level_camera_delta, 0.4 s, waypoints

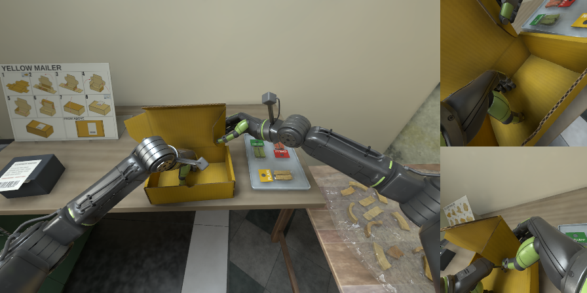R 0 350 472, -89 46 -1, 0 2 100, 47, tips 14 6 124, 21 67 126, 4 69 125, -12 68 122, -27 69 109. L -102 478 401, 1 100 1, -24 1 -97, 61, tips 13 -5 124, 21 -81 125, 4 -82 125, -13 -84 122, -27 -87 109. Base. Head -3 41. Camera 1354, 0 66 76, 100 0 0

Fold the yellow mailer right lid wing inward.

R500500502500501500491t501500500i500489500m500491500r500492500l500492500 L502512502500501500495t502494500i500498500m500499501l499501500 B500500500 E501499
